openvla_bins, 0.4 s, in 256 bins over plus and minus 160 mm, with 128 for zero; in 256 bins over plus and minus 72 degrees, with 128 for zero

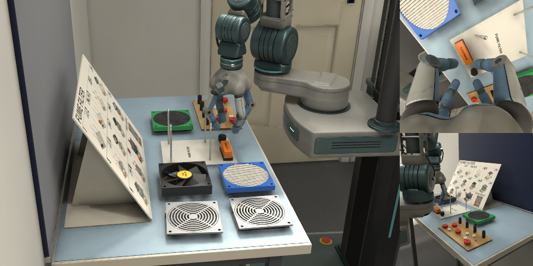R 79 -29 1447, -2 90 43, -43 -40 81, 54, tips 0 -37 157, 36 0 157, 0 36 157, -36 0 157. Base. Camera 696, 1 -90 -44

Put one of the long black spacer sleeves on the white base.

123 101 180 129 53 92 38 128 140 124 112 128 121 128 112 121 143 128 121 128 128 128
